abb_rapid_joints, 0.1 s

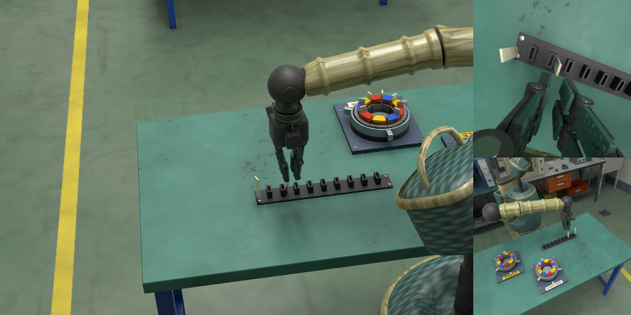R joints 135 33 62 108 125 80 84, 653 -76 105, 0 0 -100, -38 -93 0, 13. Torso joints 404. Base. Camera -492 737 1234, 68 -40 -61, -54 -84 -6
MoveAbsJ [134.8,33.4,61.9,107.6,125.0,80.4,84.0], vmax, fine, tool0;
g_MoveTo 13.4;
Set_torso [403.7];
Set_base [0.0,0.0,0.0];

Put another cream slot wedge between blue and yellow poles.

MoveAbsJ [134.1,33.4,61.1,107.3,124.3,79.6,84.4], vmax, fine, tool0;
